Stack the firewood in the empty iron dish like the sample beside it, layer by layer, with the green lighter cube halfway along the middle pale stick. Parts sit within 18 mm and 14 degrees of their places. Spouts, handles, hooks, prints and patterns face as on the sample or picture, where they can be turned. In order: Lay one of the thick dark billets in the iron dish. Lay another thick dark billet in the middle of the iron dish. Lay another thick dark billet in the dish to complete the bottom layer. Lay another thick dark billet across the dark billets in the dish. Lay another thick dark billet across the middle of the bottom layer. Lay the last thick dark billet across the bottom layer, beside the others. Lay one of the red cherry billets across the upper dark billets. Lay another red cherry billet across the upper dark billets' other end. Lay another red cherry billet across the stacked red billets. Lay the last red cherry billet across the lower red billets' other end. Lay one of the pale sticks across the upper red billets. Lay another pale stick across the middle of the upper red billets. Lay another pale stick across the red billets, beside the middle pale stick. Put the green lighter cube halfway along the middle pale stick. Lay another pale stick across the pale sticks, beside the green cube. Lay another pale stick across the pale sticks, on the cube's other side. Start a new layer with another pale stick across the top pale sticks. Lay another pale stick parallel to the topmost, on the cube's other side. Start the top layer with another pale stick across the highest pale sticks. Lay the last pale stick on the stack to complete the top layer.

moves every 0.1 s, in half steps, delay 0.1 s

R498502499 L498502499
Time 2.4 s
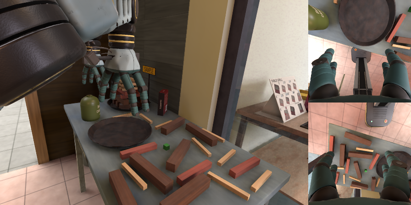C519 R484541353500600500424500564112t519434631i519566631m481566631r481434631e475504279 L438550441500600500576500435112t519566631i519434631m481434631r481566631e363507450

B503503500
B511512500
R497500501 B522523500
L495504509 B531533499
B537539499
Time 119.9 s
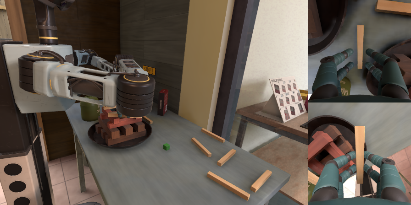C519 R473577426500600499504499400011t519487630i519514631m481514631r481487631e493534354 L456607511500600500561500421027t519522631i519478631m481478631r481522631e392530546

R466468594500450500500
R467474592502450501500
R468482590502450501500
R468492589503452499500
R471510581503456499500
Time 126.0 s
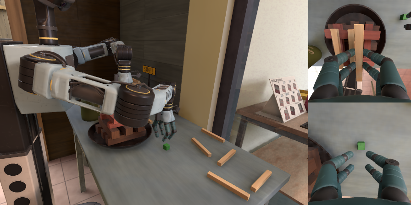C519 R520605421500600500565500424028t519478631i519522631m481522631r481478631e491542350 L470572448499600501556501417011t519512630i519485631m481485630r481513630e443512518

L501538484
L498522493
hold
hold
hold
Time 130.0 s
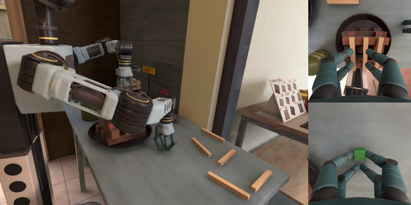C519 R520618421500600500565500424023t519481631i519520631m481507632r481493632e490548352 L467563471500600499554499416027t518521631i519478631m481478631r481522631e424512535

Rt500518493i500473488m500475484r500526483 L476456643
Rt500523489i500466481m500468477r500532476 L476462645
Rm500470478 L477466648
Rm500469478r500531477 L476470650
L476474650
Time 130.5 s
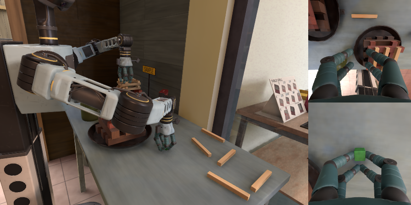C519 R520618421500600500565500424017t519484630i519517630m481505630r481496630e490548352 L463555501500600499554499416027t518521631i519478631m481478631r481522631e402516544

R498498499 L474480649e419516510
R498486499 L476490643
R496468499 L477502633
R488440498500502500500 L483516602
R473416498 L487524567
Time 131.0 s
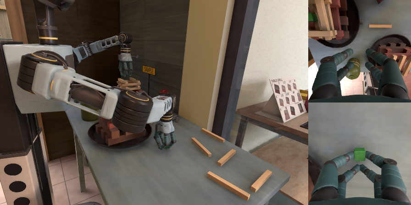C519 R520614421500600500565500424017t519484630i519517630m481505630r481496630e491546351 L459553528500600499555499416027t518521631i519478631m481478631r481522631e388520546

R450400499 L492520533
R429394501500504500500 L496512513
R409398503
R396404510497504501500
R390412518497504501500 L498502499
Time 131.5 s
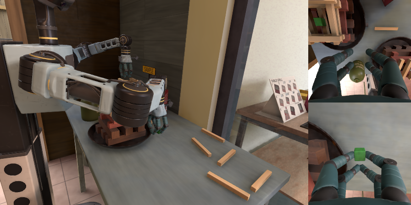C519 R506593422501600500563500422017t519484630i519517630m481505630r481496630e491539346 L459555533500600500554500416027t518521631i519478631m481478631r481522631e386521546

R385420527499506502500
R384428537499506502500e513472540
R383432545499506502500e515468559
R384440556499506502500
R387446567499506502500
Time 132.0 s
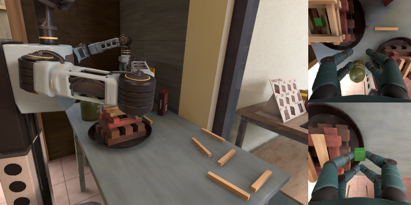C519 R483578430501600500560499420017t519484630i519517630m481505630r481496630e494533355 L458555533500600500554500416027t518521631i519478631m481478631r481522631e386521546

R391454579499506502500
R397462589499506502500e499466623
R406476592499506502500e490458618
R421492586501506503500e483464608 Le498498499
R444508566
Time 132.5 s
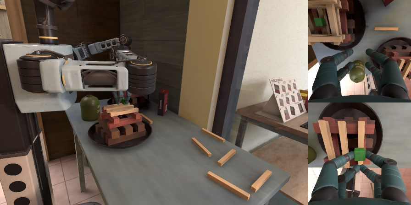C519 R464570447501600499556499417017t519484630i519517630m481505630r481496630e493526378 L459555533500600500554500416027t518521631i519478631m481478631r481522631e386520546

R466520542
R483518520502502501500
hold
R496506501
hold
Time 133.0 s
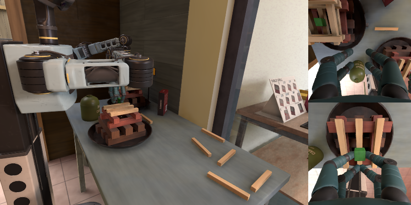C519 R459573453500600500555500416017t519484630i519517630m481505630r481496630e492526385 L459555533500600500554500416027t518521631i519478631m481478631r481522631e386521546

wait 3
Rt500521491i500466481
R499502496
hold
hold
L499500496
hold
hold
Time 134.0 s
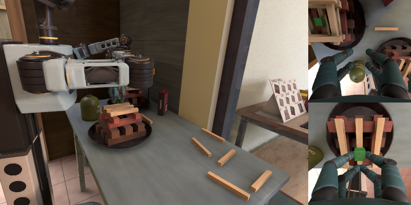C519 R459573453500600500555500416017t519484630i519517630m481505630r481496630e492526384 L459555533500600500554500416027t518521631i519478631m481478631r481522631e386521546

hold
R499508497
R499516497
R499524497
R499528497
R499526497
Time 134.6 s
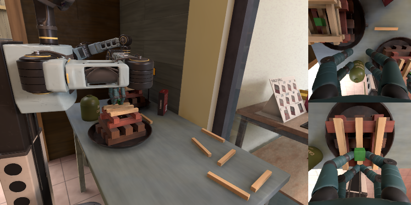C519 R459576453500600500555500416017t519484630i519517630m481505630r481496630e492527384 L459555533500600500554500416027t518521631i519478631m481478631r481522631e386521546

R499520497
R500512500
hold
R499504497
hold
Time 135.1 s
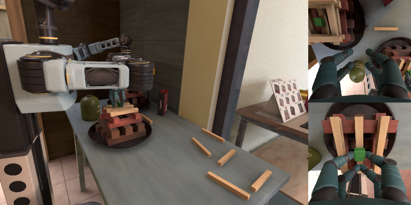C519 R459579453500600500555500416017t519484630i519517630m481505630r481496630e492528384 L459555533500600500554500416027t518521631i519478631m481478631r481522631e386521546

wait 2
Rt500511496i500482492m500483491r500517490
R498504499t500501500i500501500m500501500r500501500
Rt500498500i500502500m500502500r500498500
Rt500496500i500503500m500504500r500496500
R499502497t500490500i500509500m500514500r500485500
Rt500489500i500510500m500516500r500482500
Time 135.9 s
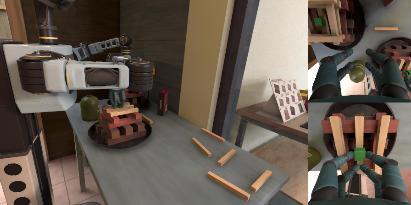C519 R459579453500600500555500416024t519480630i519520631m481509630r481492631e492529384 L459555533500600500554500416027t518521631i519478631m481478631r481522631e386521546

Rt500495500i500505500
R499498497t500501501i500499500m500507500
R499486497
R499468496m500502500r500498500
R507450483
